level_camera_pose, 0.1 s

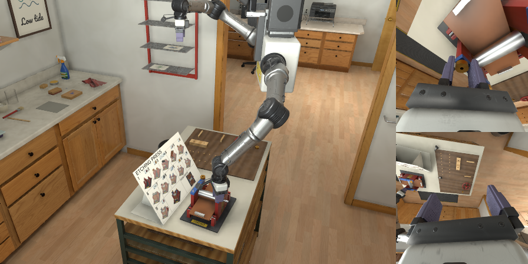R -95 496 1935, 0 100 0, 5 0 100, 94. L 104 1041 1190, -1 100 1, -25 -1 97, 30. Base. Camera 1195, 0 50 86, 100 -1 0
R476624734500600500505500600094 L526760548499600501475499597030 B500500500

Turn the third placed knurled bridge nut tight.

L526760548500600500435499576030
